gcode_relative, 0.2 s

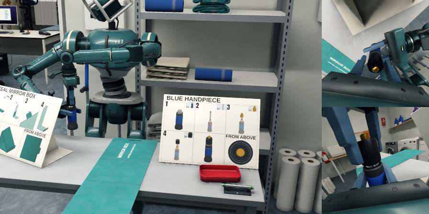R 433 -83 147, 43 90 0, 90 -43 0, 42. L 424 -101 203, 0 0 -100, -86 -51 0, 52. Base. Camera 2029 553 745, -94 -13 -32, -14 99 1

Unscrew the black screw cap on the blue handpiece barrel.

T1 G91 G1 X0.0 Y0.0 Z0.0 A0.0 B0.0 C0.0 S31.7
